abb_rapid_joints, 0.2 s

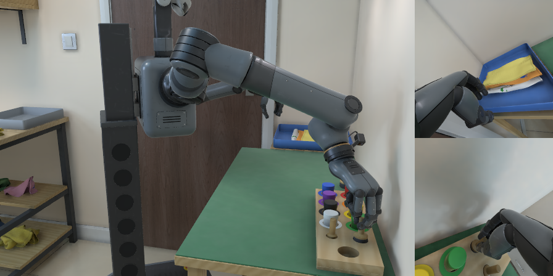R joints 71 123 -97 99 -115 60 -87, 363 -664 830, 3 -5 -100, 5 -100 6, 5, tips 17 34 124, 24 56 125, 6 55 125, -13 42 58. L joints 17 58 -20 128 32 -74 46, 571 244 876, 17 -1 -99, -99 4 -17, 37, tips 17 -20 124, 26 -73 125, 6 -73 125, -15 -73 121. Torso joints 529. Base. Camera -157 -1297 1220, 26 93 -26, 96 -27 -1
T_ROB_R: MoveAbsJ [70.8,123.0,-97.5,99.5,-115.0,59.9,-86.5], vmax, fine, tool0;
T_ROB_R: g_MoveTo 5.0;
T_ROB_R: Set_thumb [16.5,34.4,123.7];
T_ROB_R: Set_index [24.3,56.5,125.0];
T_ROB_R: Set_middle [5.6,55.4,124.7];
T_ROB_R: Set_ring [-13.4,41.6,58.5];
T_ROB_L: MoveAbsJ [17.0,58.1,-19.8,128.1,31.8,-74.4,46.4], vmax, fine, tool0;
T_ROB_L: g_MoveTo 36.6;
T_ROB_L: Set_thumb [16.8,-20.2,123.7];
T_ROB_L: Set_index [25.9,-73.2,124.8];
T_ROB_L: Set_middle [5.6,-73.5,124.7];
T_ROB_L: Set_ring [-14.9,-73.4,121.0];
Set_torso [529.2];
Set_base [0.0,0.0,0.0];

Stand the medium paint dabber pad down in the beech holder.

T_ROB_R: MoveAbsJ [70.5,122.6,-97.8,99.3,-115.2,59.5,-86.0], vmax, fine, tool0;
T_ROB_R: g_MoveTo 0.0;
T_ROB_R: Set_thumb [18.1,40.3,122.3];
T_ROB_R: Set_index [24.4,50.7,123.1];
T_ROB_R: Set_middle [5.6,54.7,124.5];
T_ROB_R: Set_ring [-13.5,41.6,58.6];
T_ROB_L: g_MoveTo 36.8;
T_ROB_L: Set_thumb [16.9,-20.0,123.8];
T_ROB_L: Set_index [26.3,-73.2,124.8];
T_ROB_L: Set_middle [5.6,-73.6,124.7];
T_ROB_L: Set_ring [-15.3,-73.4,121.0];
